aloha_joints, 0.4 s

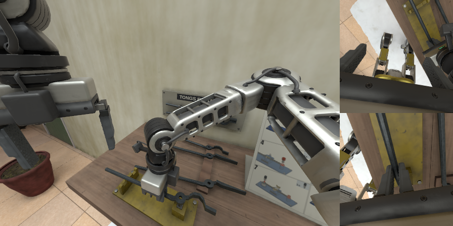R joints 111 31 -110 125 -79 72 41, 323 -82 899, -1 0 -100, 74 -67 -1, 11. L joints 127 29 -89 106 -54 99 -100, 333 74 1109, 0 0 -100, 0 -100 0, 110. Torso joints 348. Base. Camera 126 -32 1254, 85 -32 -42, -35 -94 0
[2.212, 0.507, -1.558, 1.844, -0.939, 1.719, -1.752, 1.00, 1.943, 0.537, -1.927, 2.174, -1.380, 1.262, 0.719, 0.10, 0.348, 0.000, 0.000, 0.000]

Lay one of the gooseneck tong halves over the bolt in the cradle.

[2.212, 0.508, -1.558, 1.845, -0.939, 1.718, -1.751, 1.00, 1.938, 0.525, -1.956, 2.179, -1.412, 1.236, 0.736, 0.00, 0.348, 0.000, 0.000, 0.000]
